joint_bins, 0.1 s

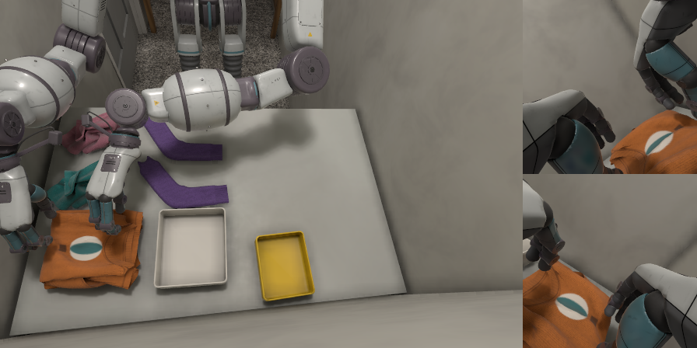R joints 27 22 8 101 22 -76 0, 714 -426 125, 11 -1 -99, 99 -7 11, 42, tips 21 27 153, 30 89 155, 6 89 154. L joints 64 5 -82 89 -11 -72 78, 711 -274 138, 48 -9 -87, -85 18 -49, 42, tips 21 -27 153, 30 -89 155, 6 -89 155. Torso joints 548. Base. Camera 933 -42 822, -40 18 -90, 14 98 13

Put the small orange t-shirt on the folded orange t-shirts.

128 128 128 129 128 127 128 89 128 128 128 128 128 128 128 128 128 128 129 129 129 131 128 127 89 128 128 128 128 128 128 128 128 128 128 128 128 128
